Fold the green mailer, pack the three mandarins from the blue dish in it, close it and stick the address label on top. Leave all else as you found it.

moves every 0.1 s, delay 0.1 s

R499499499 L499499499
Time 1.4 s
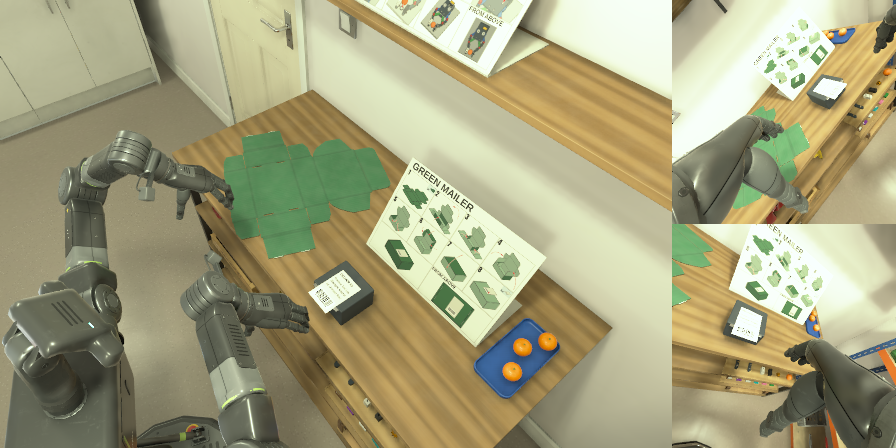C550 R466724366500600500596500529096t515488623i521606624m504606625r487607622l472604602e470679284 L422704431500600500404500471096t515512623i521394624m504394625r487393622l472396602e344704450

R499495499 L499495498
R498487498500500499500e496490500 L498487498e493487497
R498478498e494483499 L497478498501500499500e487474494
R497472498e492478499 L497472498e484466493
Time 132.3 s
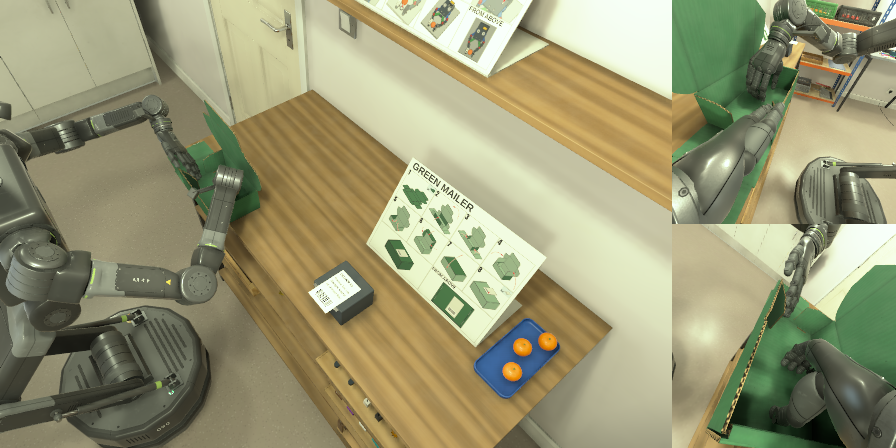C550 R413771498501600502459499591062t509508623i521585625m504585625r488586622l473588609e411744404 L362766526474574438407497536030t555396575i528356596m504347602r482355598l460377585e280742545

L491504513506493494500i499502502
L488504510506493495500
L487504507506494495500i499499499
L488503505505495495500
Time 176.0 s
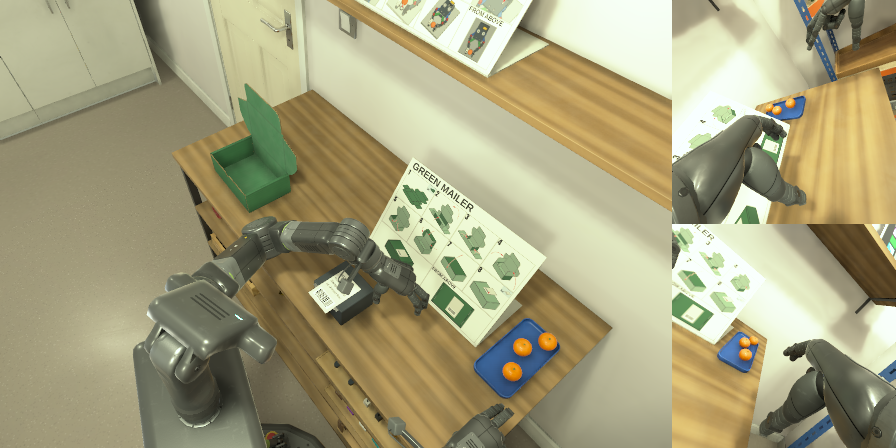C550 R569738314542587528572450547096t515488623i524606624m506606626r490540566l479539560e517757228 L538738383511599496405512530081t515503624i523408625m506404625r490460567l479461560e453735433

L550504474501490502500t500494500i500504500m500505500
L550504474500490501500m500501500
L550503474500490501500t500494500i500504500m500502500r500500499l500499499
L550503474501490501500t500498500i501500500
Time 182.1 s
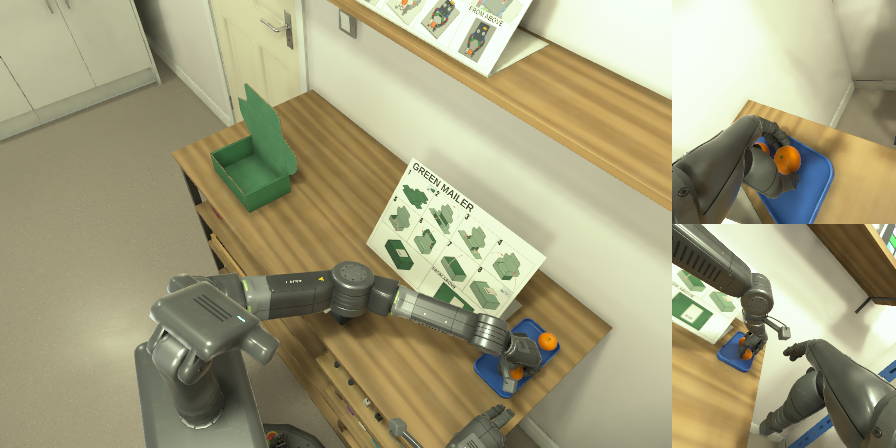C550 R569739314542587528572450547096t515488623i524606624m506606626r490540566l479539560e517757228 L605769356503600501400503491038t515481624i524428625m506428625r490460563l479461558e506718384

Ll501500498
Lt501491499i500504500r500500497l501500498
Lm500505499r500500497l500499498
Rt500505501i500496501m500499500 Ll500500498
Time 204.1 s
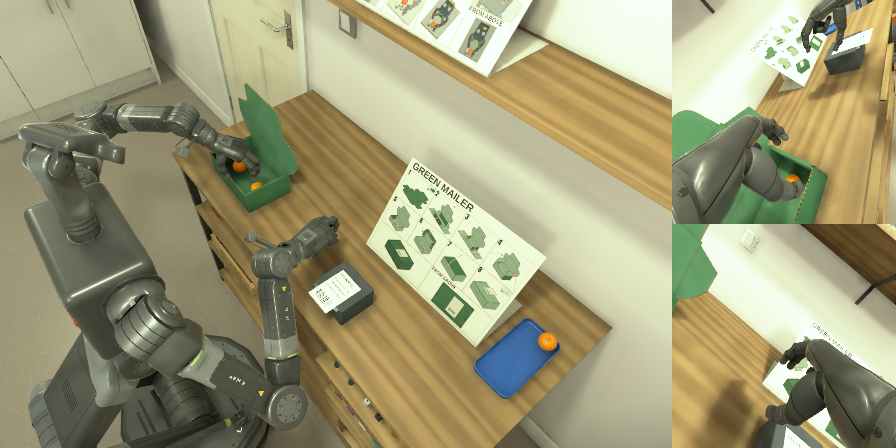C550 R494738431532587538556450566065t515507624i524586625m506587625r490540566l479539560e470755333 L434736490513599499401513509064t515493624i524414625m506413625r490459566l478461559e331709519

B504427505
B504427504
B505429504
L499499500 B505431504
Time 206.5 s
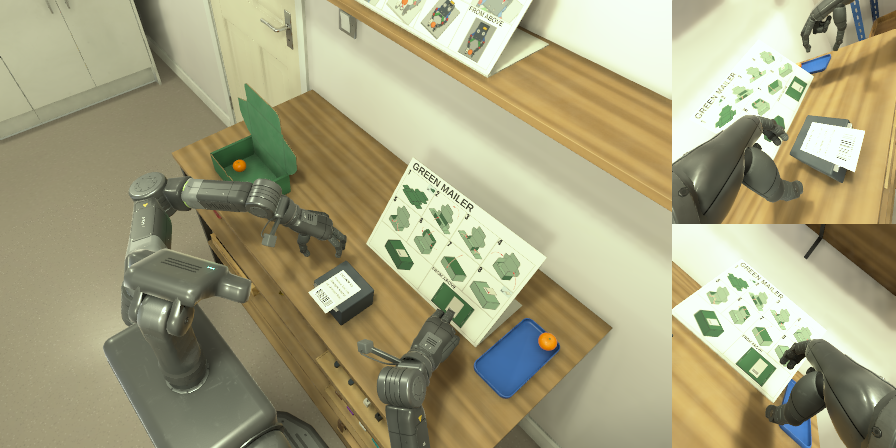C550 R556738365530587539554451568065t515507624i524586625m506587625r490540566l479539560e535754265 L491736423513599500401513505064t515493624i524414625m506413625r490459566l478461559e387709447

R547500489497503503500
R553500488497504503500
R554500487497504503500
R553501487496504503500
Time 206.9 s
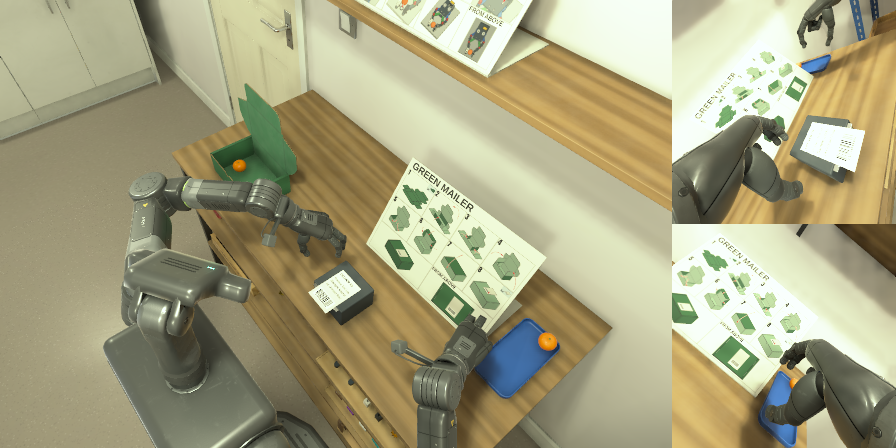C550 R575739361528590534559456567065t515507624i524586625m506587625r490540566l479539560e539748261 L491736423513599500401513505064t515493624i524414625m506413625r490459566l478461559e387709447

R552500489496504502500
R552501494497504502500
R551502500497504503500
R550504509496503504500
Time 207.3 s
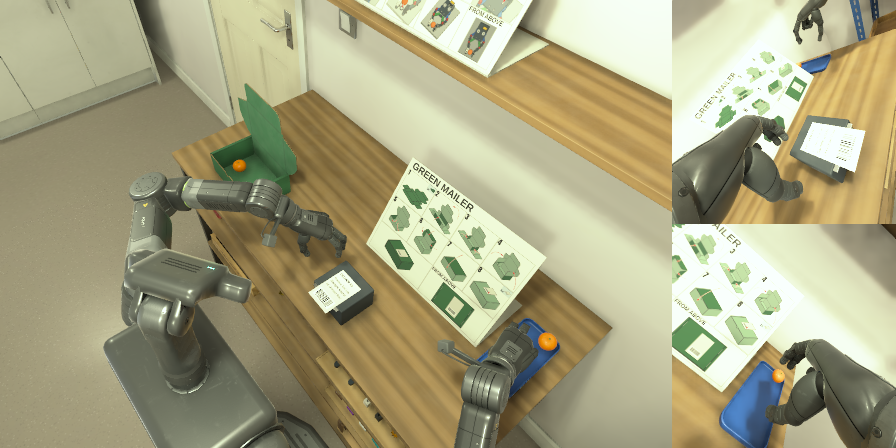C550 R594740357527592528564461567065t515507624i524586625m506587625r490540566l479539560e543743263 L491736423513599500401513505064t515493624i524414625m506413625r490459566l478461559e387709447

R548504516496502504500
R547505522496502503500
R545506526496502503500
R541513526496502503500
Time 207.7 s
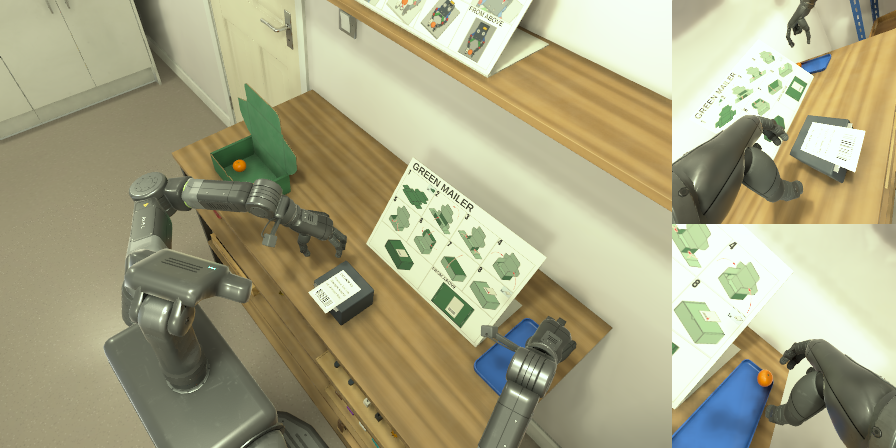C550 R615742362521595522568469566065t515507624i524586625m506587625r490540566l479539560e549737277 L491736423513599500401513505064t515493624i524414625m506413625r490459566l478461559e387709447

R535520524
R526524518499501500500
R516522512
R507513505
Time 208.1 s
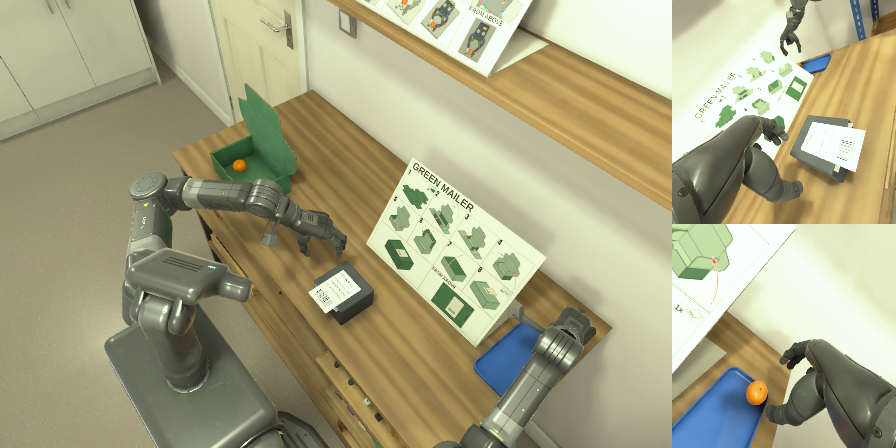C550 R630750372518597518570475566065t515507624i524586625m506587625r490540566l479539560e551730294 L491737423513599500401513505064t515493624i524414625m506413625r490459566l478461559e387709447

hold
hold
hold
R498509502
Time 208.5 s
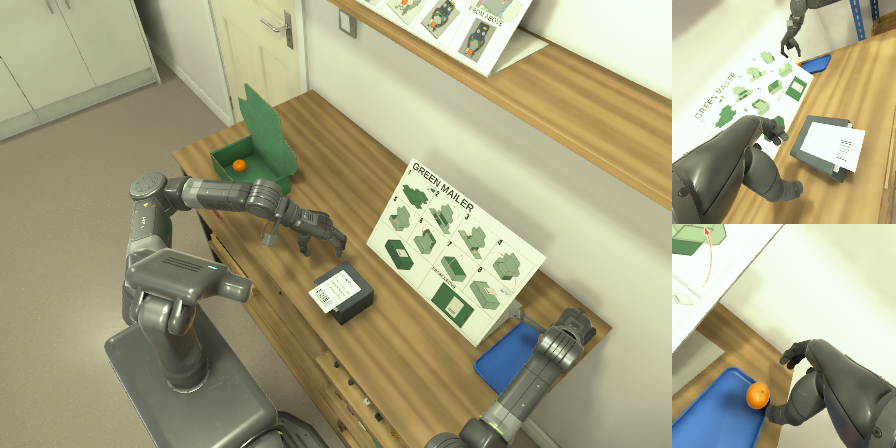C550 R632753373519597518570474566065t515507624i524586625m506587625r490540566l479539560e551730296 L491736423513599500401513505064t515493624i524414625m506413625r490459566l478461559e387709447

R498518503
R497524503
R498522502
R498521501
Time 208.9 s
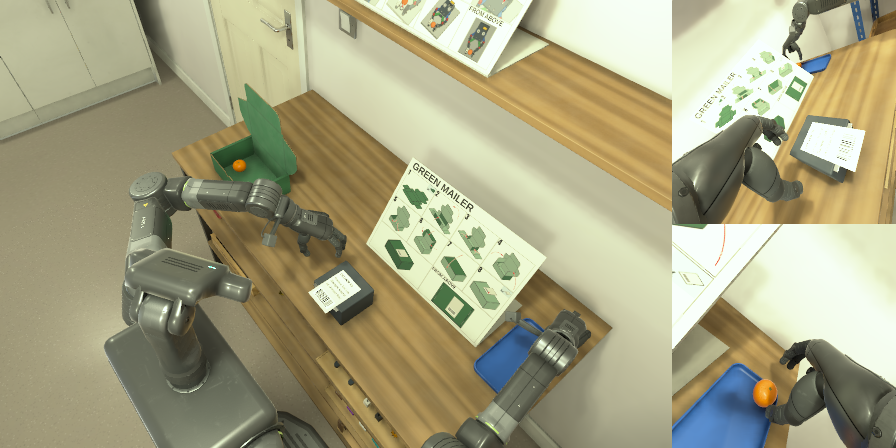C550 R631759374519597518570474566065t515507624i524586625m506587625r490540566l479539560e549732297 L491737423513599500401513505064t515493624i524414625m506413625r490459566l478461559e387709447

R499518499
R500513499
R500509499
R499505499
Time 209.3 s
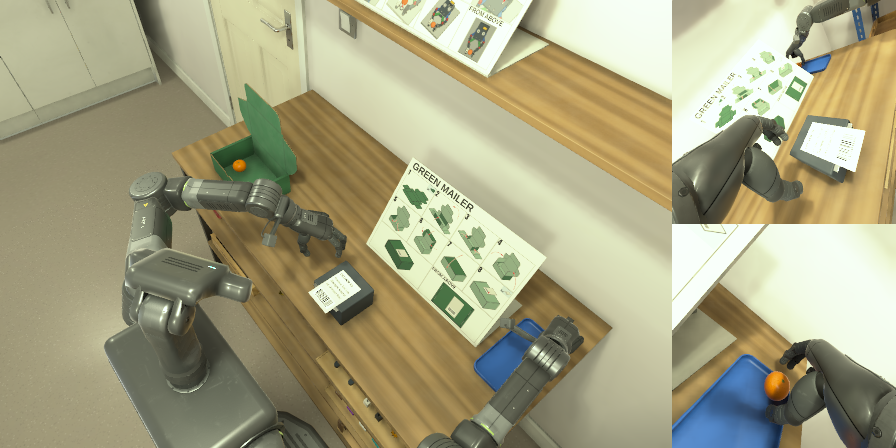C550 R631767375519597518570474566065t515507624i524586625m506587625r490540566l479539560e548735297 L491736423513599500401513505064t515493624i524414625m506413625r490459566l478461559e387709447

hold
R499501499
Rt501500500
hold
Rt501505500i500493500m500495500
hold
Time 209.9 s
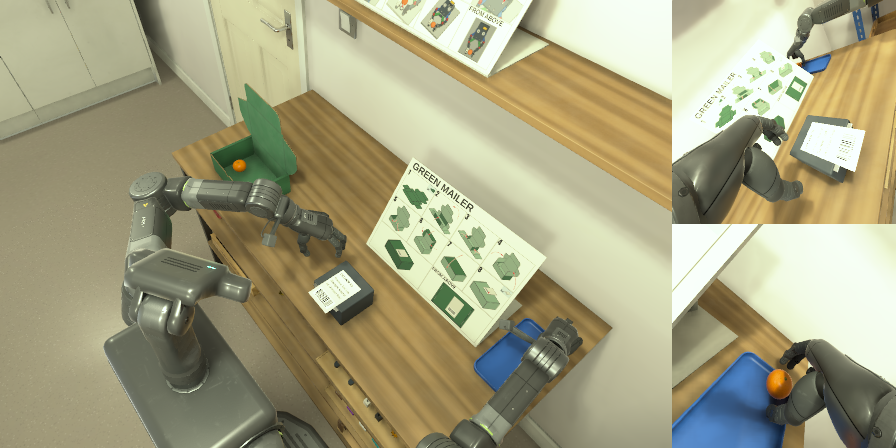C550 R631768375519597518570474566064t515507624i524586625m506587625r490540566l479539560e548735297 L491736423513599500401513505064t515493624i524414625m506413625r490459566l478461559e387709447

Rm500495500
Rt500505500i500495500m500495500
Rt500505500i500495500m500495500
Rt500505500m500495500
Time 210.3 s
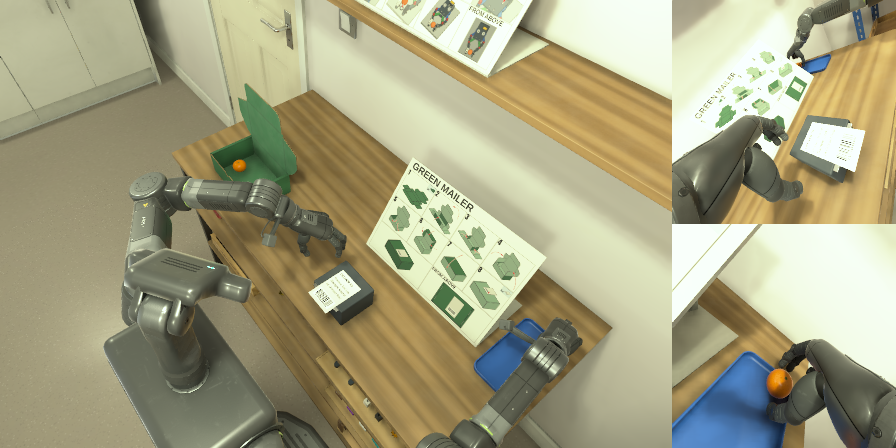C550 R631768374519597518571474566055t515510624i524579625m506581625r490540566l479539560e548735297 L491736423513599500401513505064t515493624i524414625m506413625r490459566l478461559e387709447

Rt500505500i500496500m500495500
Rt500505500i500496500m500495500
Rt500505500m500495500
Rt500505500i500496500m500495500
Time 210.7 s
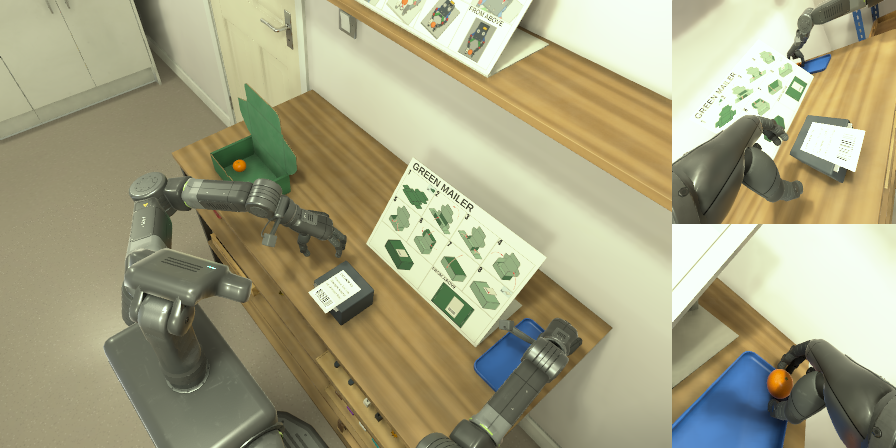C550 R631769375519597518570474566044t515515624i524574625m506574625r490540566l479539560e548735297 L491737423513599500401513505064t515493624i524414625m506413625r490459566l478461559e387709447

Rt500505500i500496500m500495500
Rt500501500i500501500m500499500
Rt501505499i499500500m500498499l500501499
Rt501510498i499498499m500496498r500500497l501500497
Rt501512498i499495499m500495498
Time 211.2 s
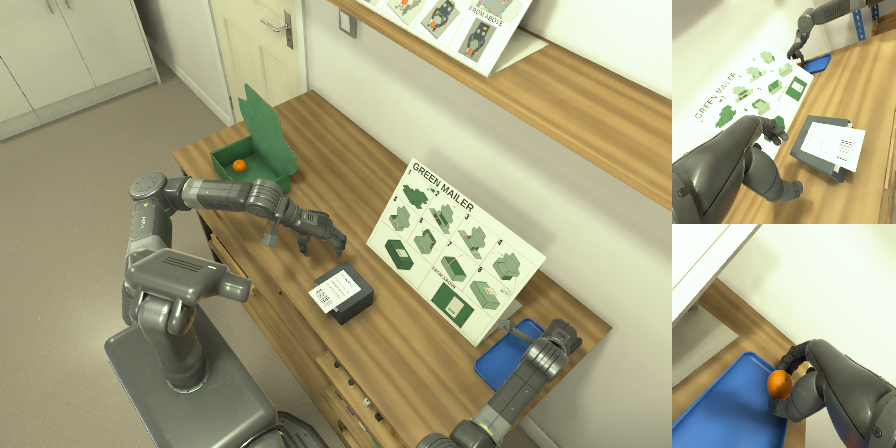C550 R631769375519597518570474566039t515517624i524572625m506571626r490540566l479539560e548736297 L491736423513599500401513505064t515493624i524414625m506413625r490459566l478461559e387709447

Rr500500497l501501497
Ri500494499m500493498r500500497l501500497
hold
Rr500500497l500500498
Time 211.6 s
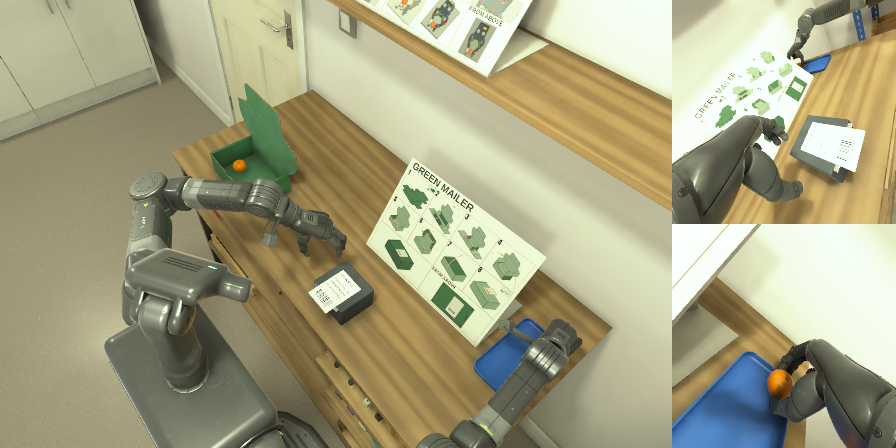C550 R631769375519597518570474566036t515519624i524571625m506571625r490540562l479539555e548736297 L491736423513599500401513505064t515493624i524414625m506413625r490459566l478461559e387709447

Rt500511499r500500497l500500498
hold
Rr500501497l500501498
hold
hold
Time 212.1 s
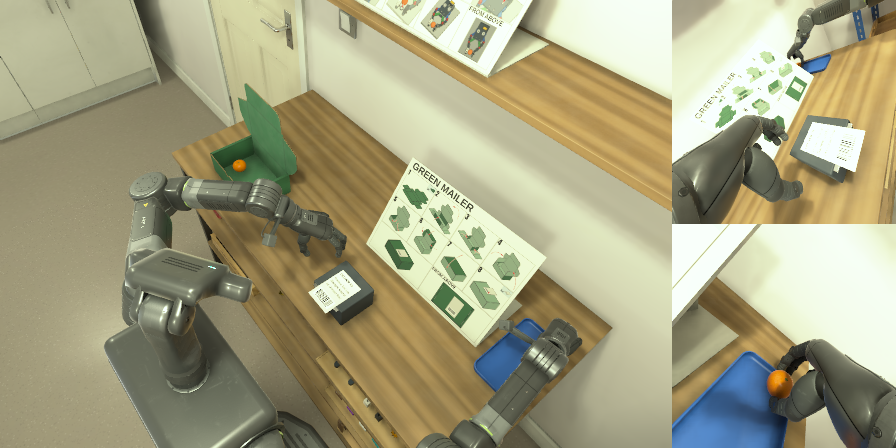C550 R631769375519597518570474566036t515519625i524570625m507570625r490541557l479540552e548736297 L491736423513599500401513505064t515493624i524414625m506413625r490459566l478461559e387709447

hold
R499498499t500511498i499496500r499501499l500501499
hold
hold
Rr500502499
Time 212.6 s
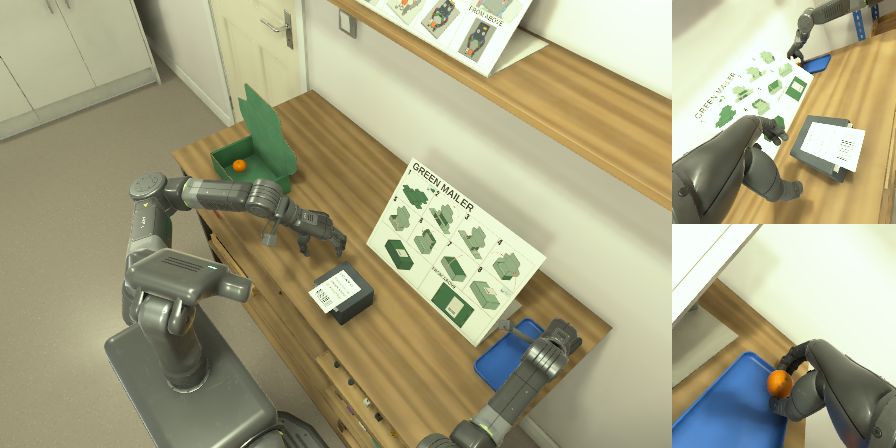C550 R631769375519597518570474566036t515519624i524571625m506570625r490542556l478541551e548736297 L491736423513599500401513505064t515493624i524414625m506413625r490459566l478461559e387709447

R500497499
R500490499
R499481499
R496471497
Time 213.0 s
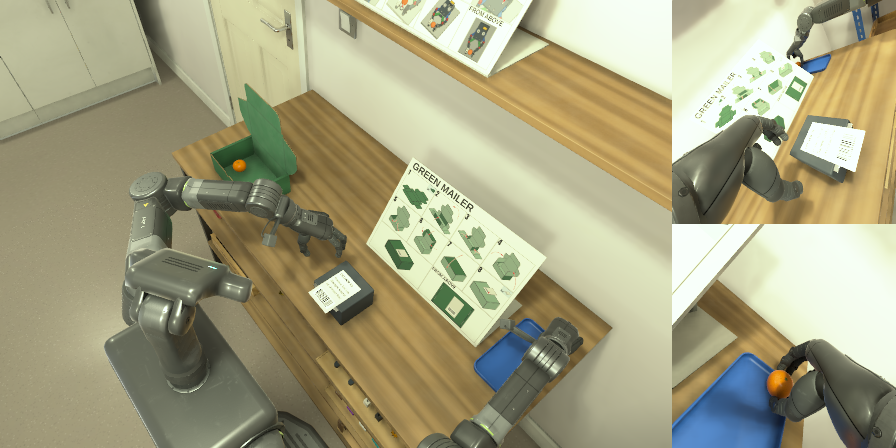C550 R631765375519597518570474566036t515519624i524571625m506570625r490543556l478541551e548735297 L491736423513599500401513505064t515493624i524414625m506413625r490459566l478461559e387709447

R491465493
R481465486
R470469479
R462473473e499509460
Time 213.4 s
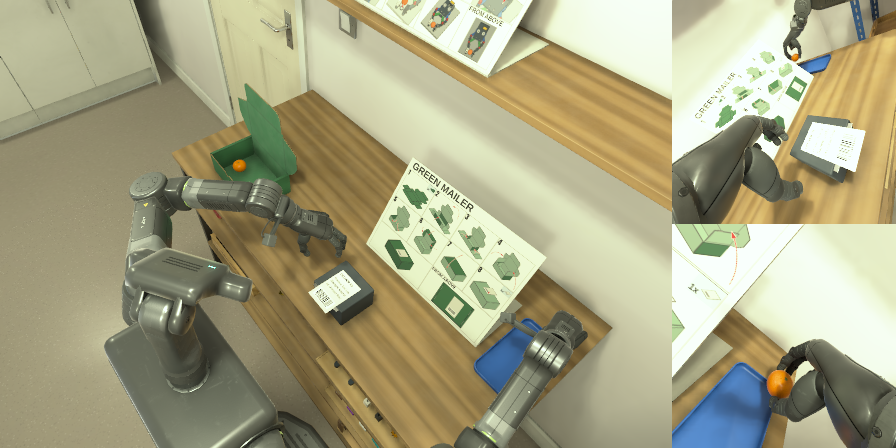C550 R626754371519596518570473566036t515519624i524571625m506570625r490543556l478541551e549734292 L491736423513599500401513505064t515493624i524414625m506413625r490459566l478461559e387709447

R459475472
R456479476501499500500
R453482481501498500500
R451485488502497499500
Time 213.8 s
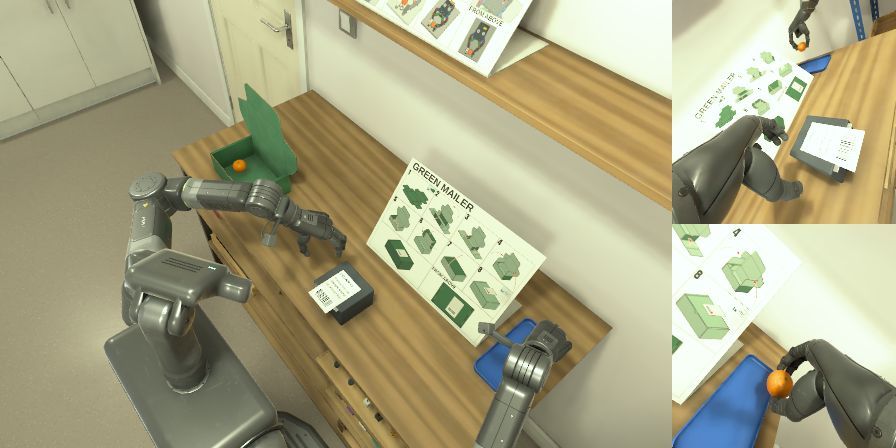C550 R609744361520596519570472566036t515519624i524571625m506570625r490543556l478541551e548738276 L491736423513599500401513505064t515493624i524414625m506413625r490459566l478461559e387709447

R450488494503497498500
R447492500504496496500
R445494504505495496500
R443496508506495496500
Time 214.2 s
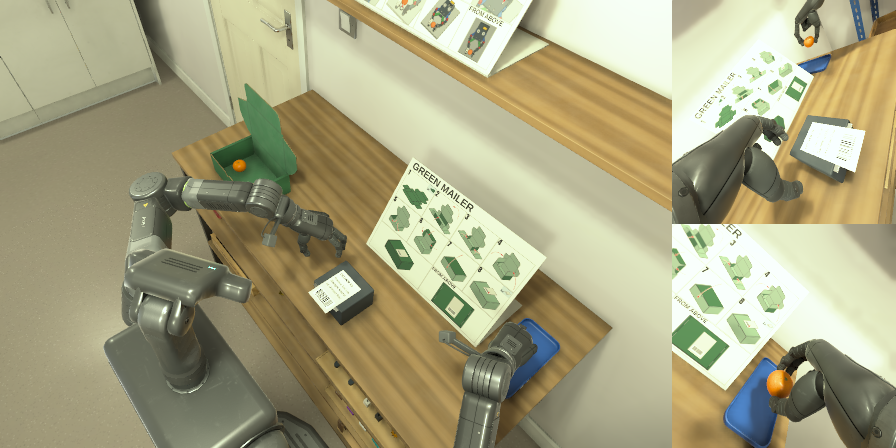C550 R589740359524594525565466567036t515519624i524571625m506570625r490543556l478541551e544743266 L491737423513599500401513505064t515493624i524414625m506413625r490459566l478461559e387709447

R443497510506495495500
R443498511506494495500m500495499
R446497510506495495500
R455497508505496496500
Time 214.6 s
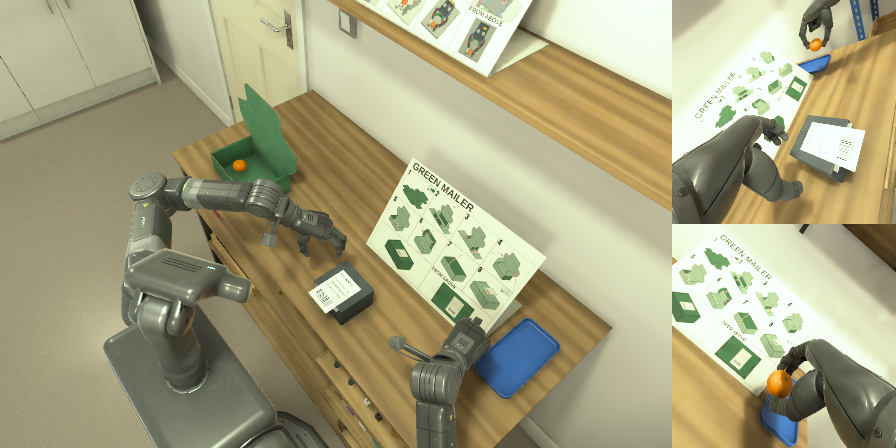C550 R566738364529589534557455569036t515519624i524571625m507571625r490543556l478541551e539749264 L491736423513599500401513505064t515493624i524414625m506413625r490459566l478461559e387709447

R466498505504497497500
R482499503
hold
R500499500500499500500
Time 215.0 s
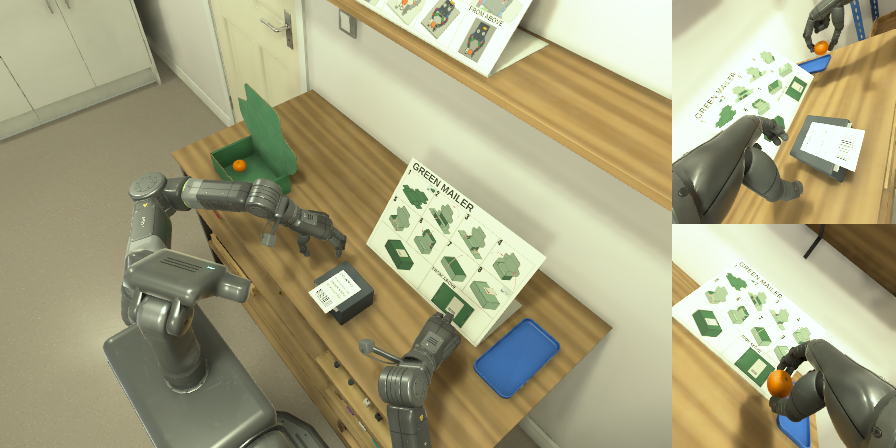C550 R554738366531587539554450568036t515519624i524571625m507571625r490543556l478541551e535754266 L491736423513599500401513505064t515493624i524414625m506413625r490459566l478461559e387709447

hold
hold
B500501500
B500505500
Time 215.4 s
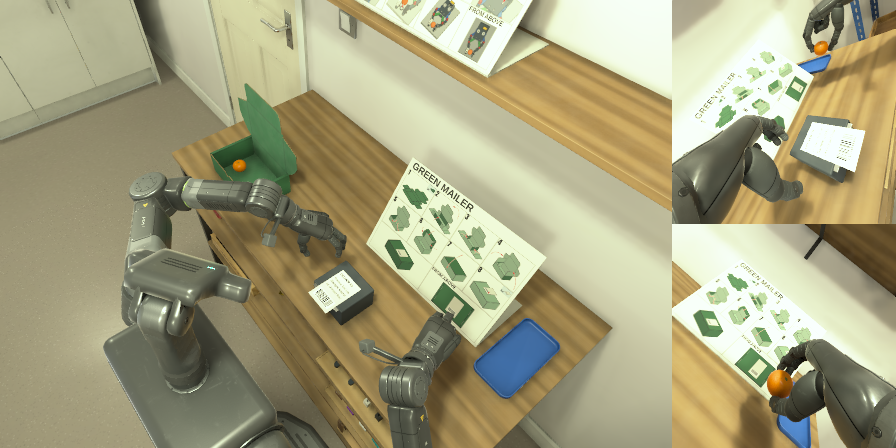C550 R555738366531587540553450568036t515519624i524571625m507571625r490543556l478541551e535754266 L491736423513599500401513505064t515493624i524414625m506413625r490459566l478461559e387709447

B499512499
B499518499
B499524499
B498530499
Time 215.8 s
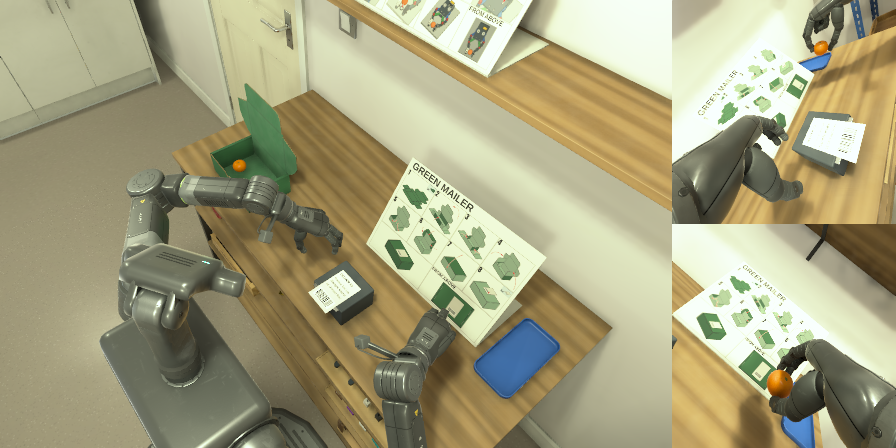C550 R551738369530587540553450568036t515519624i524571625m507571625r490543556l478541551e532754269 L488736426513599500401513506064t515493624i524414625m506413625r490459566l478461559e385709450

B498536498
B498541498
B498545498
B497550497
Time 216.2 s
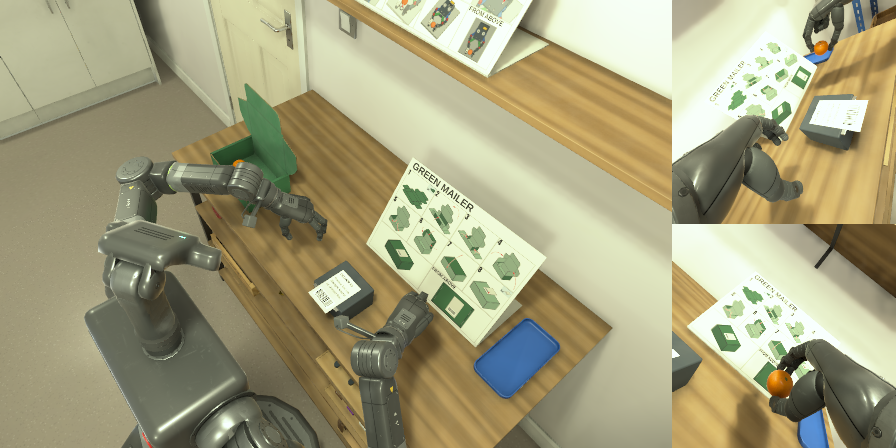C550 R541738381531587540553450568036t515519624i524571625m507571625r490543556l478541551e522754279 L478736438513599500401513506064t515493624i524414625m506413625r490459566l478461559e376709461

B497555497
B497558497
B497561497
B497564497
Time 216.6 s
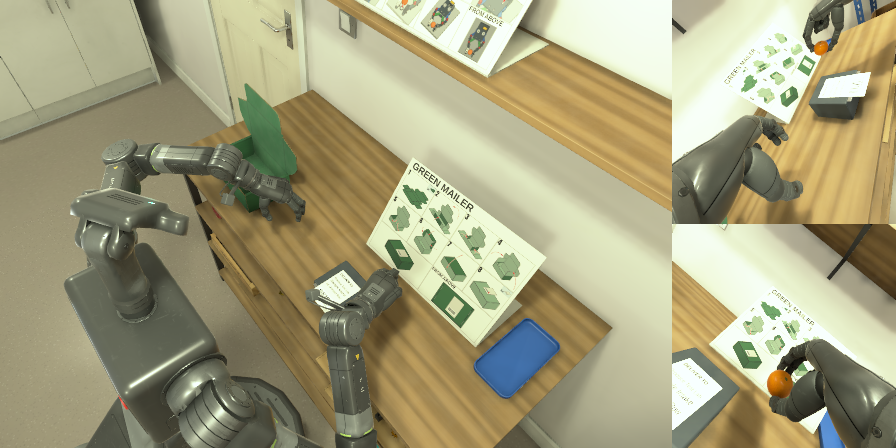C550 R525738397531587539554450568036t515519624i524571625m507571625r490543556l478541551e506754295 L463736455513599499401513507064t515493624i524414625m506413625r490459566l478461559e362709478

B497567497
R499499500 B496569497
B496571496
B496571496
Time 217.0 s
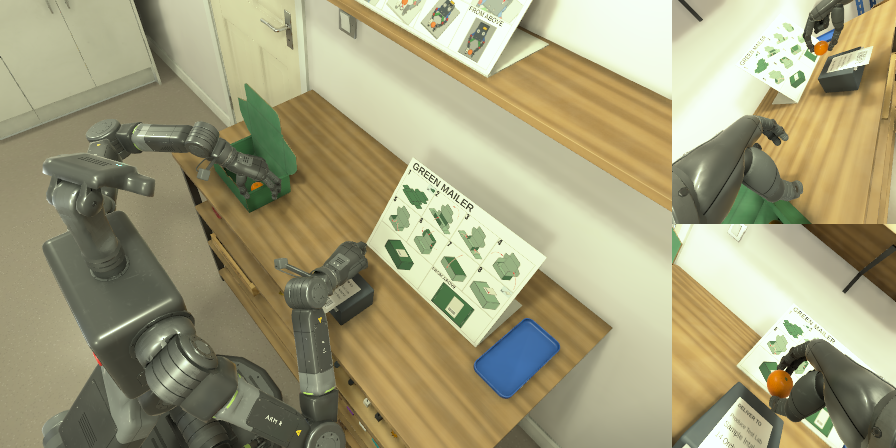C550 R507738418531587539555450567036t515519624i524571625m507571625r490543556l478541551e487754316 L445736476513599499401513508064t515493624i524414625m506413625r490459566l478461559e344709500

B496571496
B496569497
B497569497
B497568497
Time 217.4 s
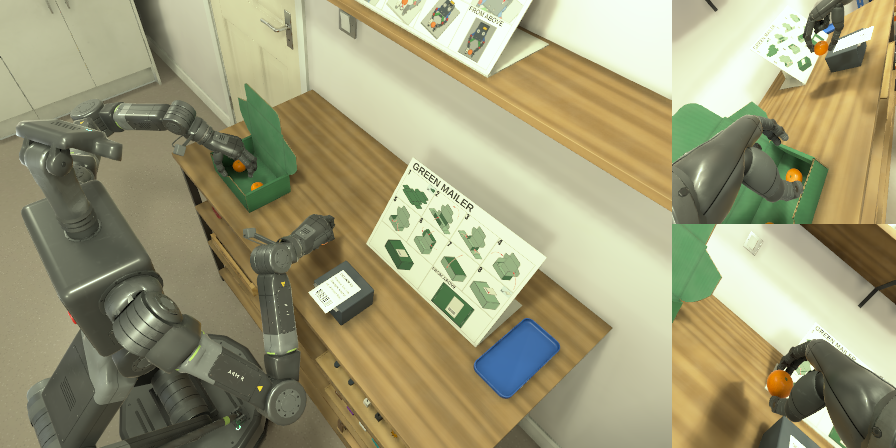C550 R486738442532587539555450566036t515519624i524571625m507571625r490543556l478541551e462754342 L424736501513599499401513509064t515493624i524414625m506413625r490459566l478461559e322709529

B497565496
B497562497
B497560497
B497556497
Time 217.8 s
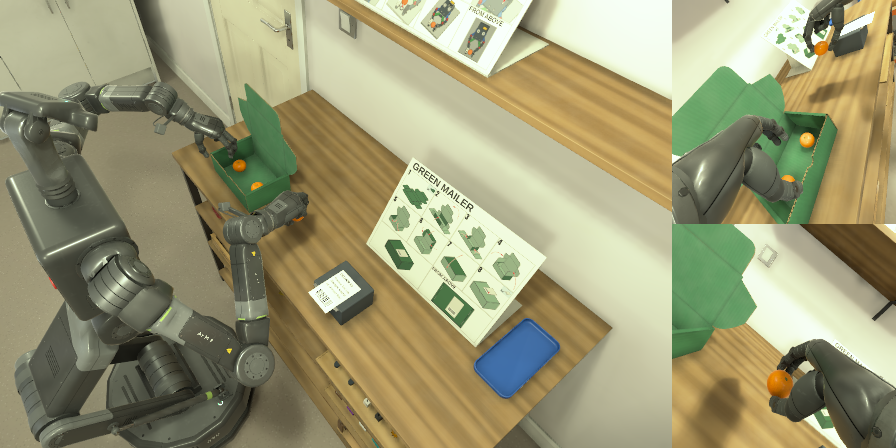C550 R471738459532587538556450566036t515519624i524571625m507571625r490543556l478541551e449754357 L410736519513599499401513510064t515493624i524414625m506413625r490459566l478461559e310709545

B497552497
B497548498
B498543498
B498537498
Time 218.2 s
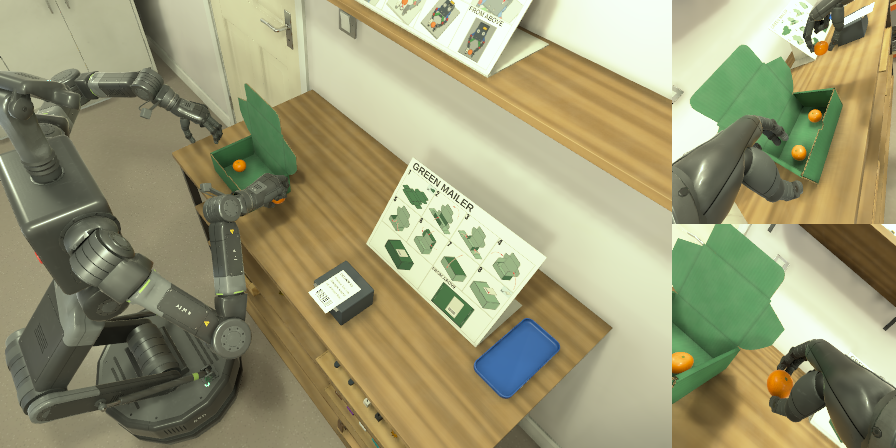C550 R457738475533587538556450566036t515519624i524571625m507571625r490543556l478541551e434754374 L397737535513599499401514510064t515493624i524414625m506413625r490459566l478461559e296709563

B498532498
B499526499
B499520499
B499514499
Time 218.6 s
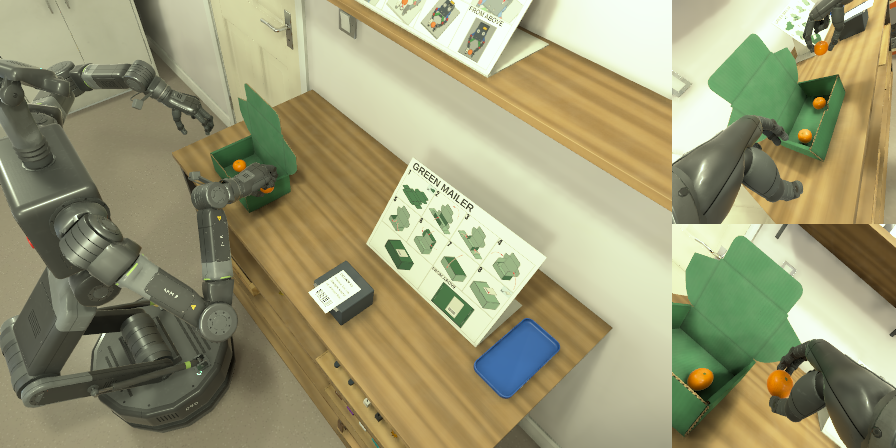C550 R449738484533587538557450565036t515519624i524571625m507571625r490543556l478541551e425754384 L389736545513599499402514511064t515493624i524414625m506413625r490459566l478461559e288709574

B499507500
hold
hold
hold
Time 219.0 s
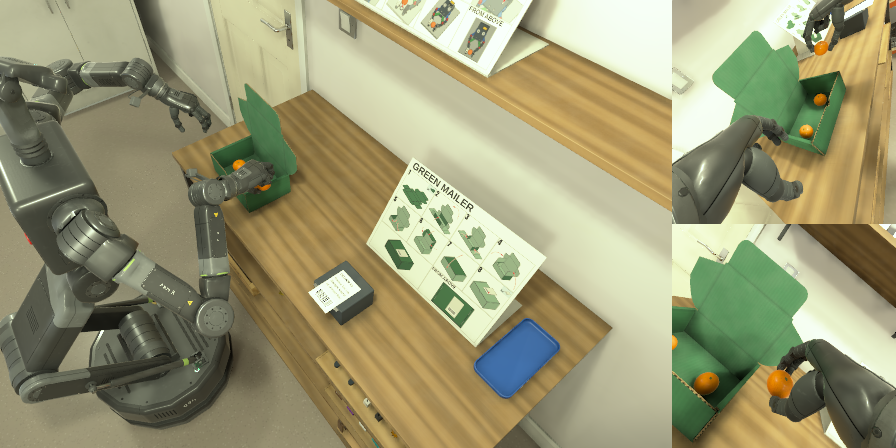C550 R448738486533587538557450565036t515519624i524571625m507571625r490543556l478541551e422754387 L387736547513599499402513511064t515493624i524414625m506413625r490459566l478461559e286709577

hold
hold
Lt503498500i500497500
R500499499 L500499499t526485500i500488499m500491501r500501504l500500501
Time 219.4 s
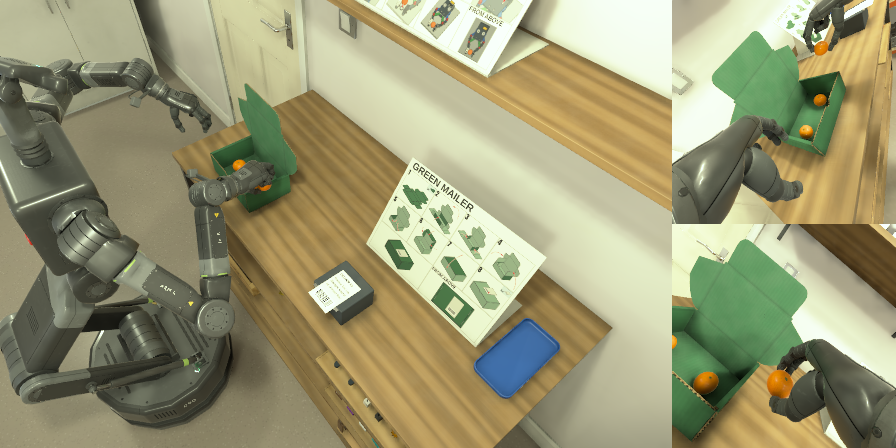C550 R448738486533587538557450565036t515519624i524571625m507571625r490543556l478541551e422754387 L387736547513599499402513511064t516493624i524414625m506413625r490459566l478461559e286709577

Lt549460489i501468491m500472500r498494531l500502511
Lt552437471i502456481m499450489r494454553l494482538
Lt525426456i502462479m498447478r490410536l484439539
Lt491436458i501477484m498463478r490407503l479422517
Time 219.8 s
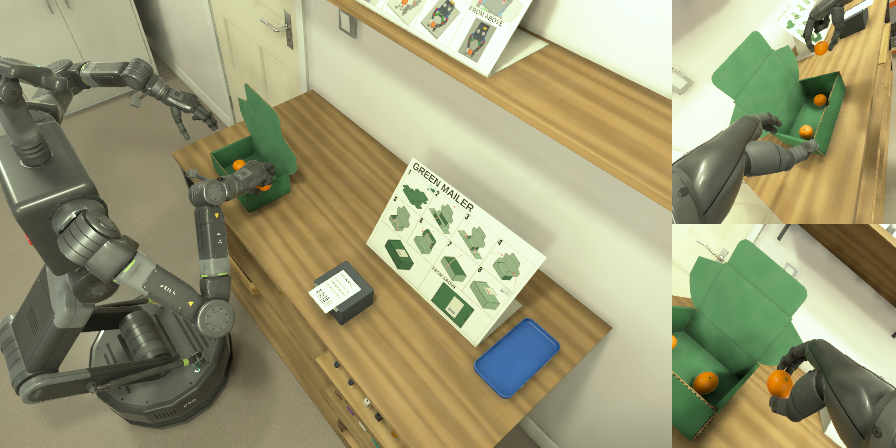C550 R448738486533587538557450565036t515519624i524571625m507571625r490543556l478541551e422754387 L388736546513599499402513511056t572446608i526376613m506374622r484439613l478456587e286709577

Lt481462474m499483486r499439479l485437491
Lt486486492i500493493m500494494r502477483l495473486
Lt493497500r503492492l501491493
Ll501495494
